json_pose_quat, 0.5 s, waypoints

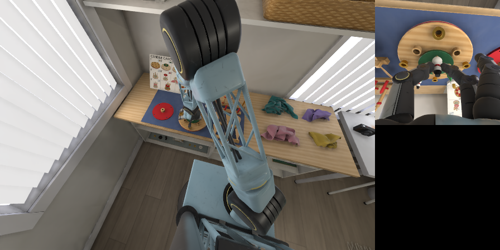R 536 328 96, 34 6 -94, -2 100 5, 11, tips 0 -19 175, 30 95 176, 0 16 177, -30 100 175. Base. Camera 5 221 900, 49 13 -86, 26 -96 0
{"arm": {"position": [0.536, 0.328, 0.096], "rotation": [0.173, -0.005, 0.984, 0.027], "gripper": 0.011, "thumb": [0.000, -0.019, 0.175], "index": [0.030, 0.095, 0.176], "middle": [0.000, 0.016, 0.177], "ring": [-0.030, 0.100, 0.175]}, "base": [0.000, 0.000, 0.000]}

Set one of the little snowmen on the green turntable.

{"arm": {"position": [0.538, 0.329, 0.088], "rotation": [0.179, -0.006, 0.984, 0.024], "gripper": 0.000, "thumb": [0.000, -0.009, 0.171], "middle": [0.000, 0.000, 0.171], "ring": [-0.030, 0.099, 0.175]}}
